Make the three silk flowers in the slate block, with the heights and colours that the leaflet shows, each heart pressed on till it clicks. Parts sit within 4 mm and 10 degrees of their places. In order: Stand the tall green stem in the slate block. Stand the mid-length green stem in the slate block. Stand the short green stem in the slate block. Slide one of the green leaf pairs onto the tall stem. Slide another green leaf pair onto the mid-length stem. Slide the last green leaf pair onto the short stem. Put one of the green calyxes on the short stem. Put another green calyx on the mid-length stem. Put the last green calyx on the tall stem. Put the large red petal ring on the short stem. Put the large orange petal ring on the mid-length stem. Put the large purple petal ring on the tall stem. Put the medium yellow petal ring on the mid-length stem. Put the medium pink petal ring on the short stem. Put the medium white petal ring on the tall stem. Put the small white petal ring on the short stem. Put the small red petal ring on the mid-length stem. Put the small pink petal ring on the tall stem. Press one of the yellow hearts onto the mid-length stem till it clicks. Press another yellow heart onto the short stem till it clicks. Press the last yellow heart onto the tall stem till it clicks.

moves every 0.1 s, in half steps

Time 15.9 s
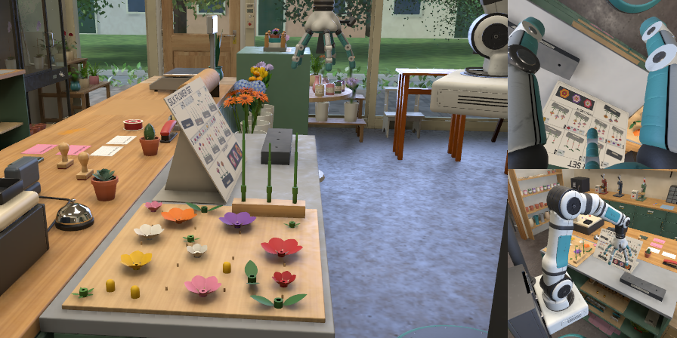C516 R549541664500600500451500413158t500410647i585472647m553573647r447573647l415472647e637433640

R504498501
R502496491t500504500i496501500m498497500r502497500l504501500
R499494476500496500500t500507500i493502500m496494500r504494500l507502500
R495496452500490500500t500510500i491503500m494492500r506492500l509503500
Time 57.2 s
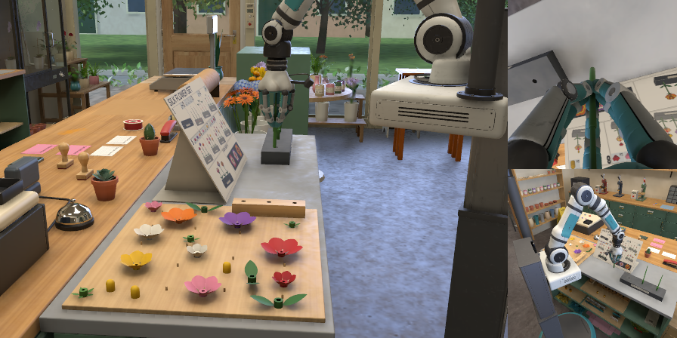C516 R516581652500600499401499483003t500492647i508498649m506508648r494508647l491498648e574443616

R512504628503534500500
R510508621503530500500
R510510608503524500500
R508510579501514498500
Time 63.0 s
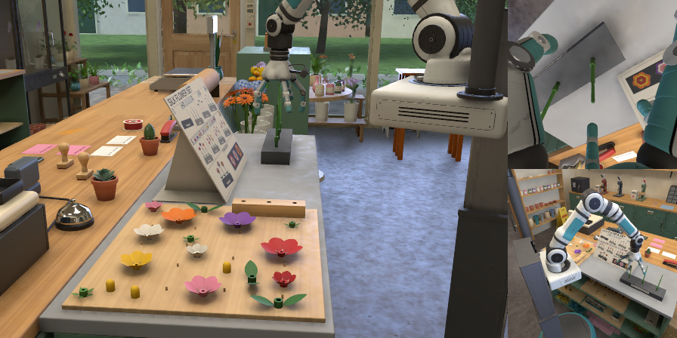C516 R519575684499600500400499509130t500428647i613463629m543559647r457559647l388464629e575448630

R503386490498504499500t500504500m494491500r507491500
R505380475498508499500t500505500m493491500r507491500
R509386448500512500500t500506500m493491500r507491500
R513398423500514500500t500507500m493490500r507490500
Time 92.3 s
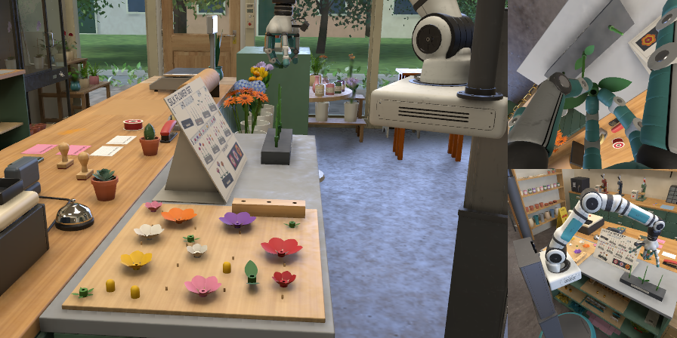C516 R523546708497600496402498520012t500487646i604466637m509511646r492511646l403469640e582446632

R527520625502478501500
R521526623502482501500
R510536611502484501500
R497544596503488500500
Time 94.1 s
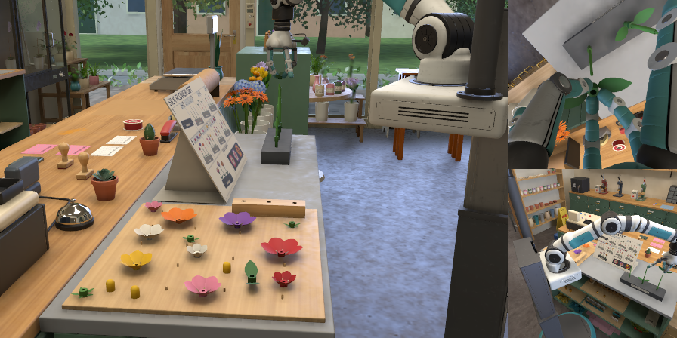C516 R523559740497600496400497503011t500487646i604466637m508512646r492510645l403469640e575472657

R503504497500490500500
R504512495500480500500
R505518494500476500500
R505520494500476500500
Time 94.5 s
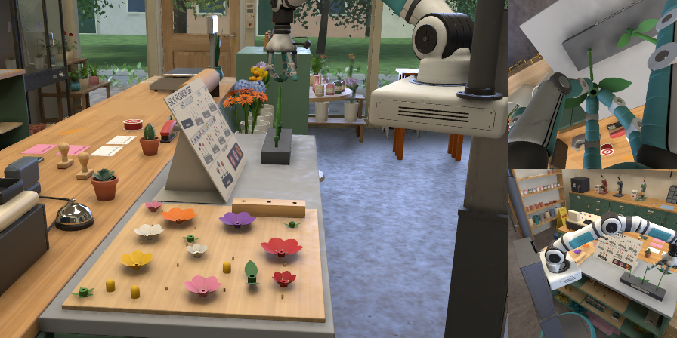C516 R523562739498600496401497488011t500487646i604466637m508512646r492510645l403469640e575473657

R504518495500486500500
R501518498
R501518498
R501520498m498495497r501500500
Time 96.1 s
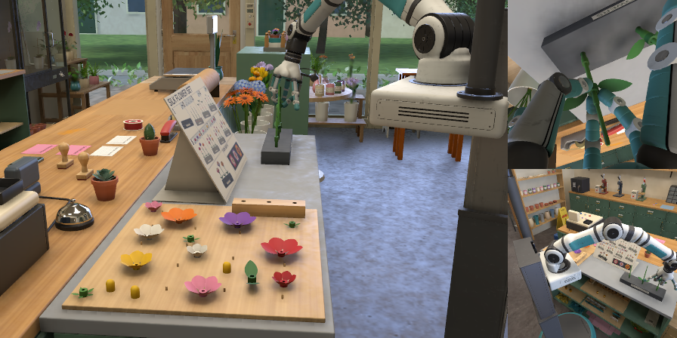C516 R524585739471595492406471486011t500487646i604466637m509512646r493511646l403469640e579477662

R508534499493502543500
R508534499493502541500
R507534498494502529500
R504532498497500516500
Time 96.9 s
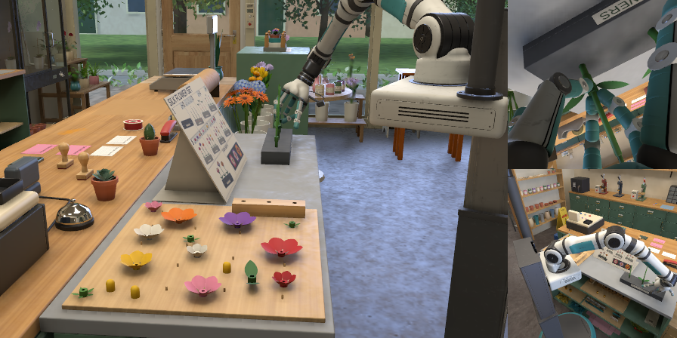C516 R524597739447584488416446489010t500488645i604466637m508511646r492511645l403469640e586485669

Rt501502499m498498499
hold
hold
R501500498500494500500
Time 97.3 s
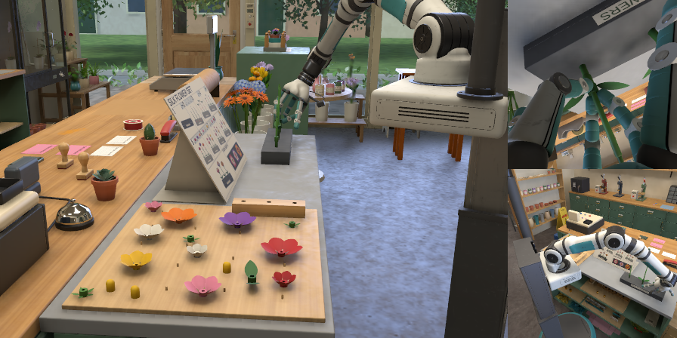C516 R525597739447584488416446488011t500488645i604466637m508511646r492511645l403469640e586485669

R501500498500486500500
R501500498500484500500
R500500500500484500500
hold
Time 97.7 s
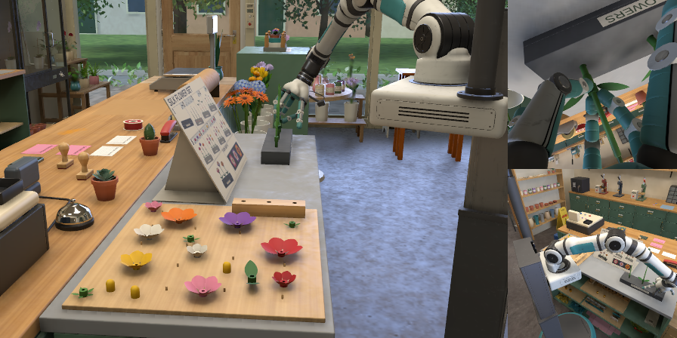C516 R525597740449584482418446479011t500488645i604466637m507512646r492511646l403469640e586489670

hold
R501500496
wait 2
R501498498
Rm499497499r503497499
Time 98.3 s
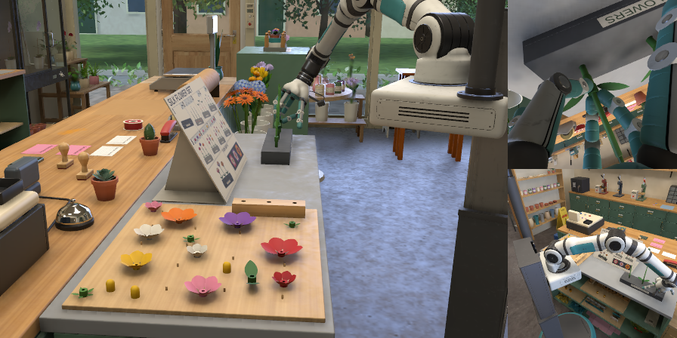C516 R525597740449584482418446479011t500488645i604466637m507512646r492511646l403469640e586489670

hold
hold
Rt500501500m499498499r502498499
Rt500501500m499500500r500500499
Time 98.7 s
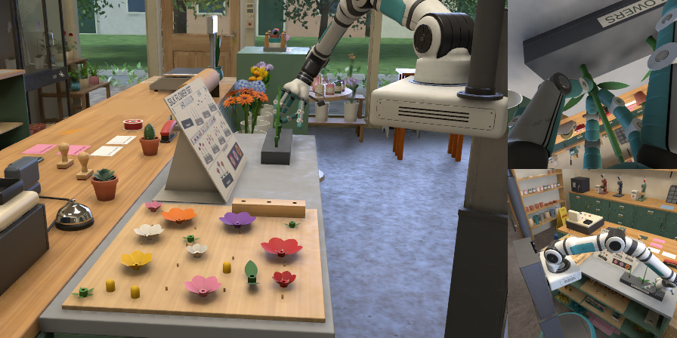C516 R525597740449584482418446479011t500488646i604466637m508512646r492511646l403469640e586489670

Rt500499500m500501500r499501500
hold
Rt500498500m501501500r499501500
Rt500498500
Rt500496500m503504500r497504500
Rt500495500i504499497m504505500r497504500l493498496
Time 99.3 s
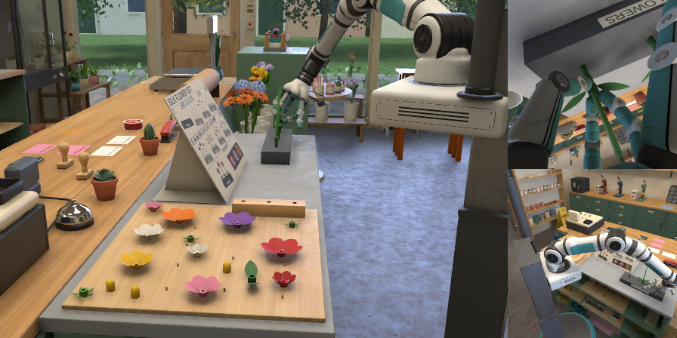C516 R525598740449584482418446479015t500486646i604466637m509514646r491513646l403469640e586489670

Rt500495501i505498496m504504500l491497494
Rt500496501i507498494m502501500l491497494
Ri504499496l492497494
Ri504499496l494498495
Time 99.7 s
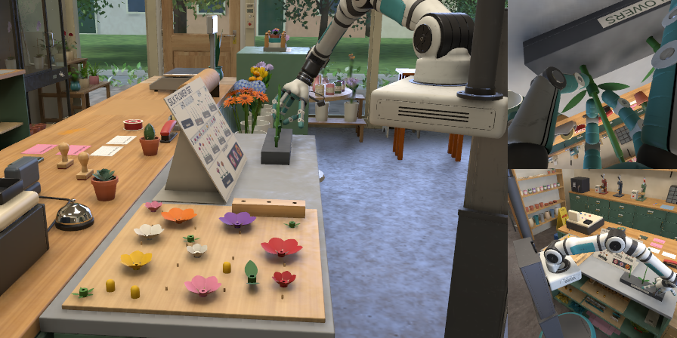C516 R525598740449584482418446479025t500480646i609465633m512517646r488516646l393465634e586489670

Ri504499496l494498495
hold
hold
R500476497
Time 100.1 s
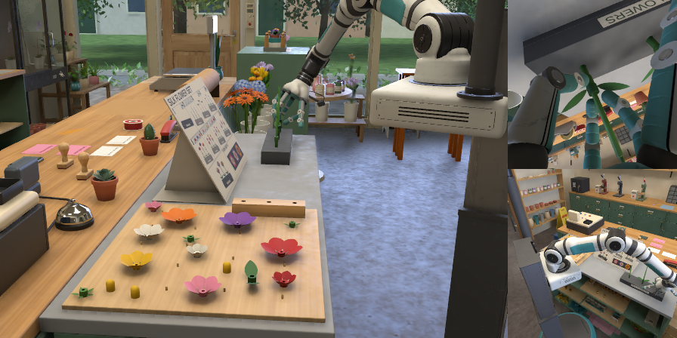C516 R525598740449584482418446479025t500479647i608465633m512517646r488517646l387463629e586489670

R500450497i502499498
R500422497
R501404496
R503392497
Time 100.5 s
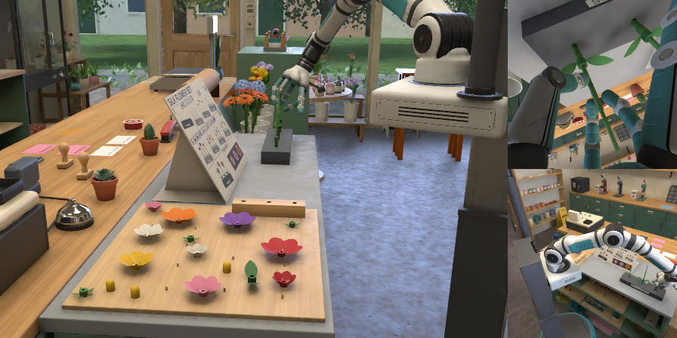C516 R524583740449584482418446479025t500479647i608465634m512517646r488517646l387463629e587480667

R501392496500498500500i504499496
R499402494
R500414487500496500500i503499498
R497428459501490498500i505499496
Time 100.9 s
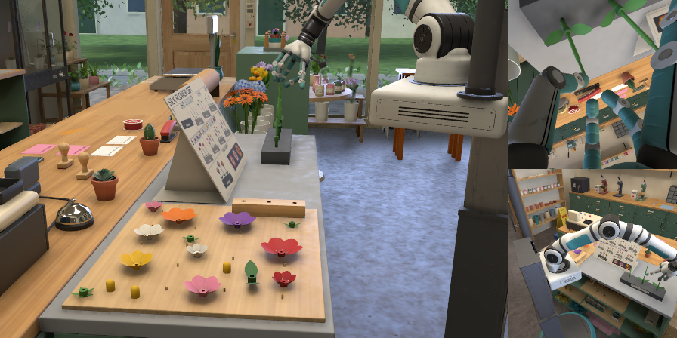C516 R524562739449584482419446478025t500479647i608465633m512517646r488517646l387463629e589470661

R494442428500484497500i504499496
R491460397501480496500i503499497
R490476376501476496500
R488488366502470494500
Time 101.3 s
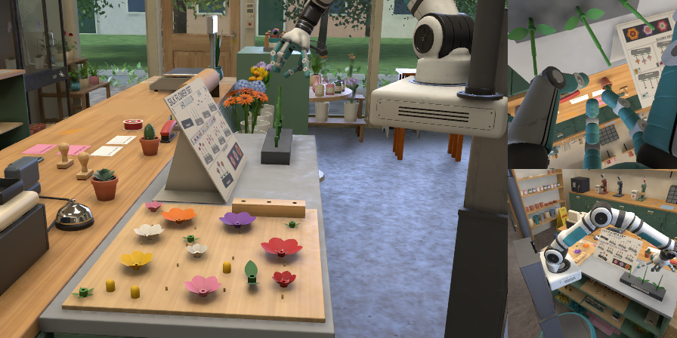C516 R523553718455586476421449466025t500479647i612464629m512517646r488517646l387463629e589456649

R489496365502466494500
R488504366504464495500
R488508366504462495500
R489512367505460494500
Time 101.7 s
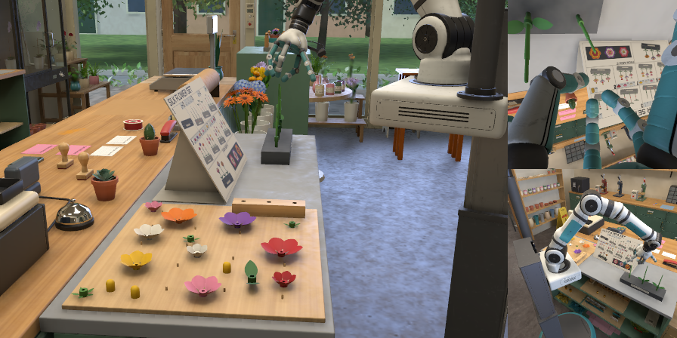C516 R520554689465588469431453445025t500479647i613463629m512517646r488517646l387463629e587445634

R489514367505458494500
R489514367505456494500
R489516367505454494500
R489518367507452495500
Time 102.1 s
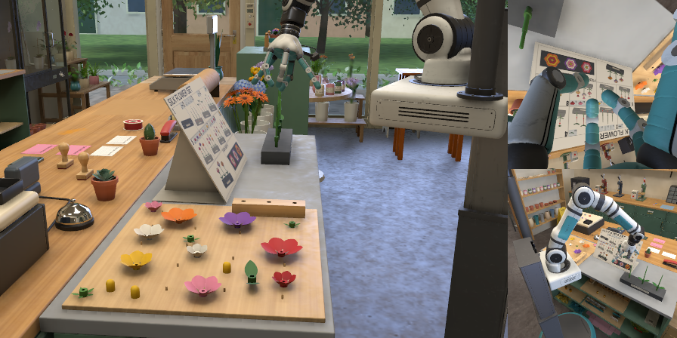C516 R518557660481591464451459423025t500479647i613463629m512517646r488517646l387463629e586440622

R489520367508452496500
R489520367508450499500
R489520370508450499500
R489522370508450499500
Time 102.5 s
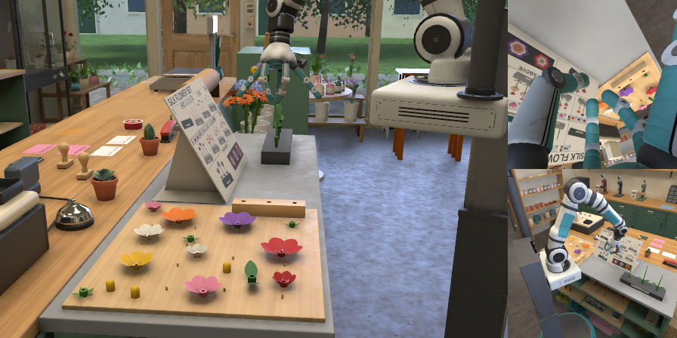C516 R515562631496594466482466408025t500479647i613463629m512517646r488517646l387463629e583437611

R491524369508448499500
R491526369509448502500
R489524370509448502500
R492526370507448503500
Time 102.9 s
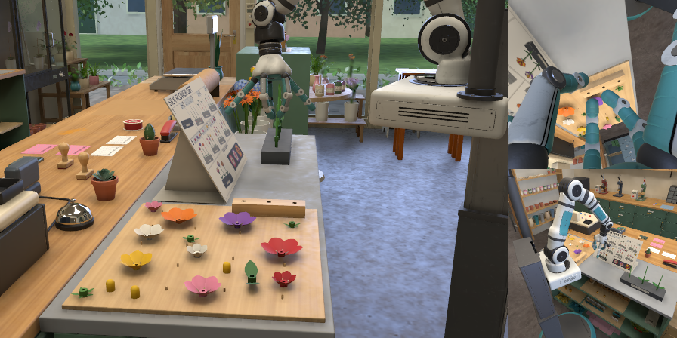C516 R513568603508596475520474406025t500479647i613463629m512517646r488517646l387463629e579437600

R492526370507448503500
R491526372508450506500
R489528370506450508500
R491528372505450507500
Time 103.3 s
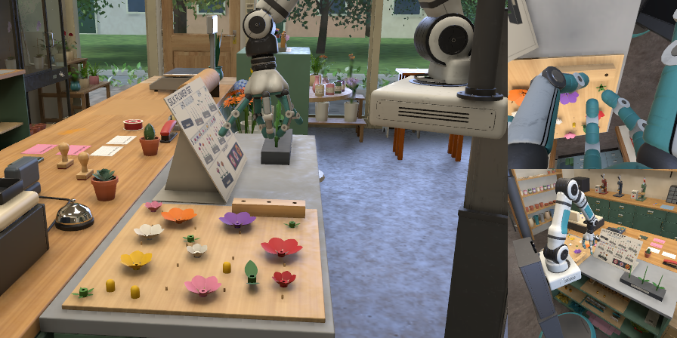C516 R511574578512598484551480417025t500479647i613463629m512517646r488517646l387463629e573439589

R492530370505452507500
R491530372504452508500
R491530372504454508500
R491530372502456510500
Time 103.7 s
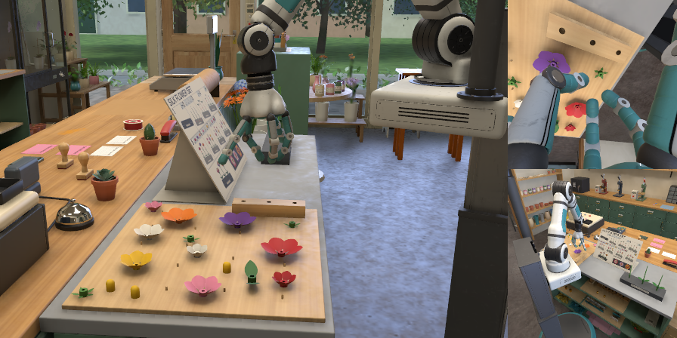C516 R508581547512599495582487444025t500479647i613463629m512517646r488517646l387463629e567445574

R491532372501458508500
R491532372501460508500
R490532373499462507500
R491534374499464507500
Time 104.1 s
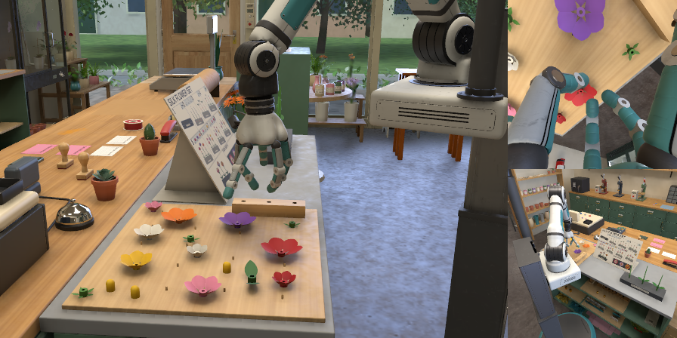C516 R506589518507600499596493472025t500479647i613463629m512517646r488517646l387463629e562454558

R491536374499466507500
R490536373498470509500
R490536376497472507500
R491536382498476506500
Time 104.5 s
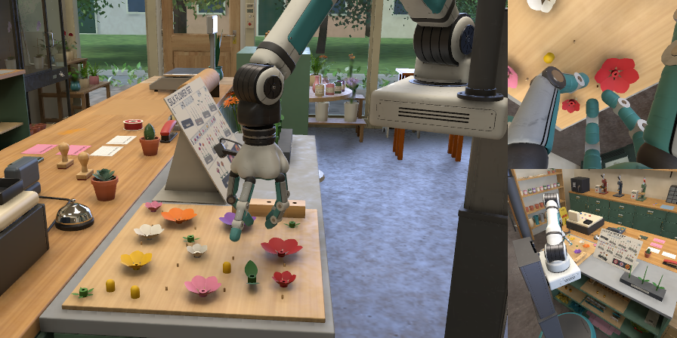C516 R504597491502600501600498496025t500479647i613463629m512517646r488517646l387463629e560468542

R491536394499482504500
R493530422497488503500
R495522455496492502500
R497510482
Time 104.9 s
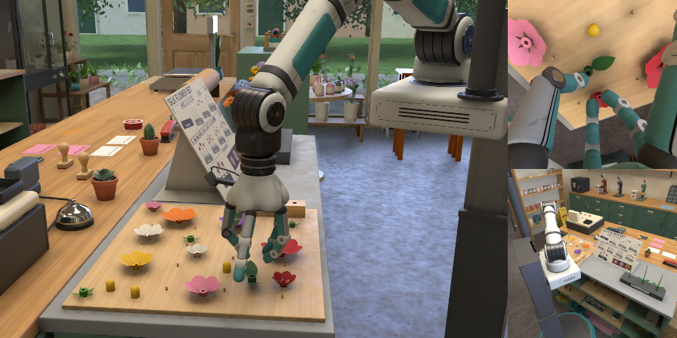C516 R502604473500600501600500507025t500479647i613463629m512517646r488517646l387463629e559481533

hold
hold
hold
hold
hold
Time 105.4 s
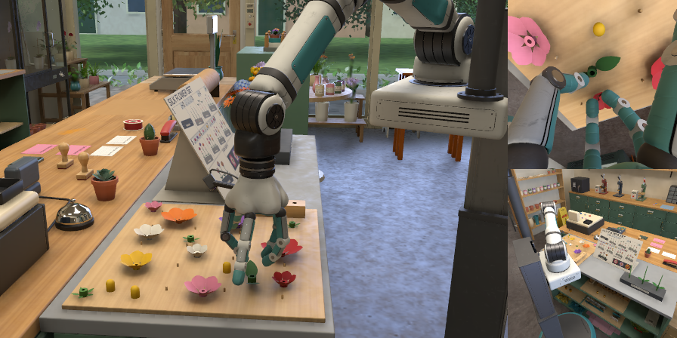C516 R502605472500600500600500507025t500479647i613463629m512517646r488517646l387463629e558481533

hold
R501496506
hold
hold
hold
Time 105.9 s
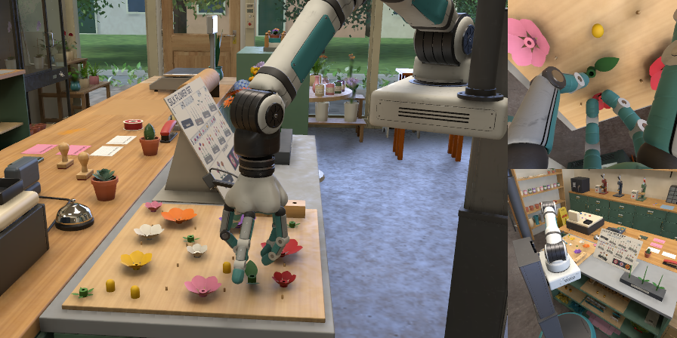C516 R502604473500600500600500507025t500479647i613463629m512517646r488517646l387463629e558481533

R499506502t500503500m499498500r501498500
R495512503t500504498m499498499r501498499l501500501
R493516505t500514493i496501504m493490494r507490494l504501504
R495520503t500501500i501500500m499499500r501499500l499500500
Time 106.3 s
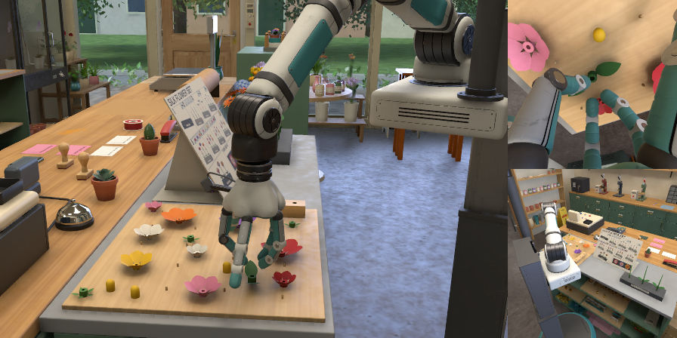C516 R500607473500600500600500507017t500485644i612463630m510514645r490514645l388463630e557483533

R497526503t500504498i499500501m497496498r503496498l501500501
R500530503t500510494i498501502m494492495r506492495l502501502
R502526501t500496502i501500499m502503502r498503502l499500499
R504520501t500501500i499500500m499498500r501499500l501500500
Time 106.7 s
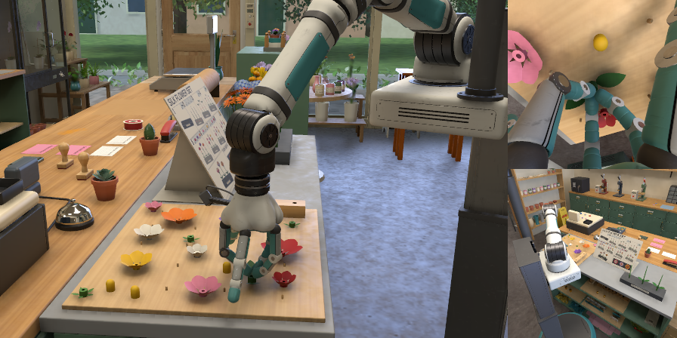C516 R500613473500600500600500507002t500493640i611464631m507507641r494507641l389464631e556487532

R503512503t500506497i497501502m496496497r504496497l503501502
Rt500511493i494502505m495495497l506502505
Rt500492505i502499498m504509506r496509506l498499498
Rt500488507m504510507r496510507l494498495
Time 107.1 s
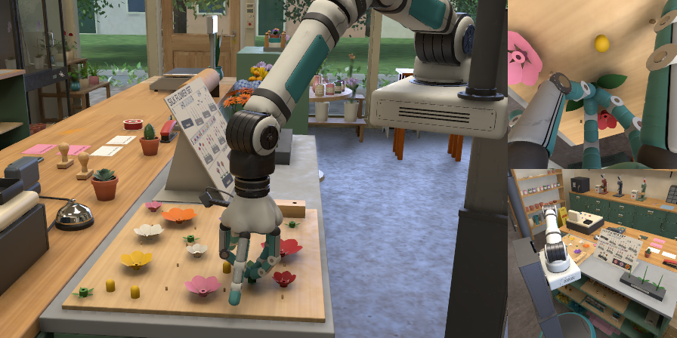C516 R500613473500600499600500507000t500492641i604466637m506505640r494505640l396466637e556488531

Rt500489506i509497492m504509507r496509507l491497492
Rt500496502m502505506r498505506
Rt500504498m503507504r497507504
Rt500507497i501500499m502505503r498505503l500500499
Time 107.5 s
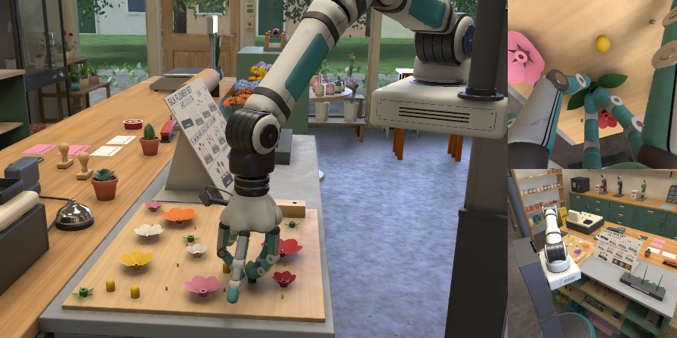C516 R499613473500600499600500507006t500483647i609464632m506505642r494505642l390464632e556488531

Ri498501502m501505503l502501502
Ri497501503l503501503
Ri498501502l502501502
Rt500501500i498501502
Rl502501501
hold
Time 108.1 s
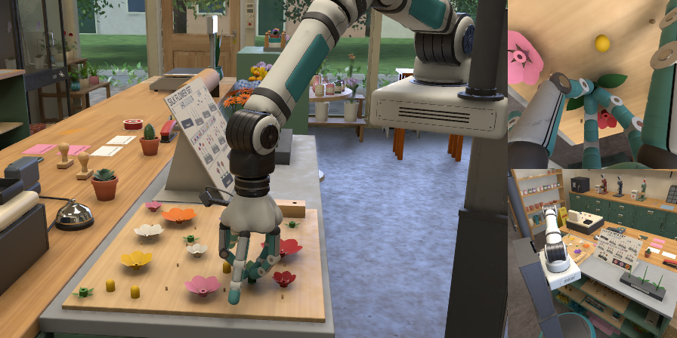C516 R500613473500600499600500507002t500489644i605466636m506505641r494505641l395466636e556488531

hold
Rl504501503
Rl506502504
hold
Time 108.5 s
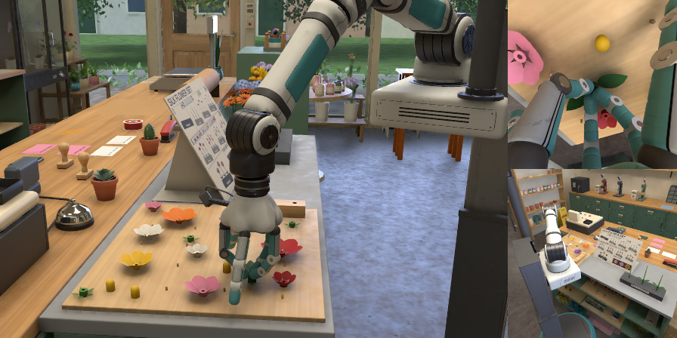C516 R500613473500600499600500507002t500489644i605466636m506505641r494505641l399467639e556488531

Rl503501502
R505508504l502500501
R505490504
R506468505i499500501
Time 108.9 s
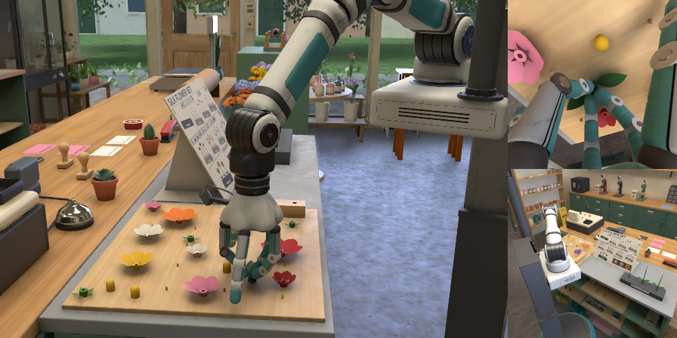C516 R500612473500600500600500507007t500489644i605466636m507508644r492509644l403468641e556487532

R506446512500504500500r500503502
R506436528500508500500m500501500r501500500
R504448542500512500500t500497502i508497492m501501502r500501502l484495488
R504474529t500499501i509497492m500501501r500501501l485495489
